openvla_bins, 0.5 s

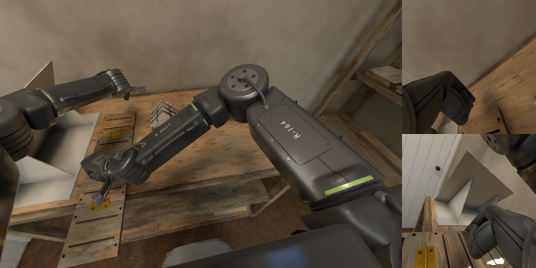R -316 127 450, -45 61 65, -79 -61 3, 0, tips 18 37 68, 15 41 105, 5 36 62, -8 34 56, -19 33 50. L -332 -157 681, -19 51 84, 39 83 -41, 0, tips 17 -37 68, 14 -41 105, 5 -36 62, -8 -34 56, -19 -32 50. Base. Head -11 50. Camera 526, 0 -64 -77

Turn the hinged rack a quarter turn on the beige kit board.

76 156 142 121 116 119 0 128 128 128 128 128 128 128 128 128 128 128 128 128 128 128 118 139 152 126 133 134 0 128 128 128 128 128 128 128 128 128 128 128 128 128 128 128 128 128 128 128 128
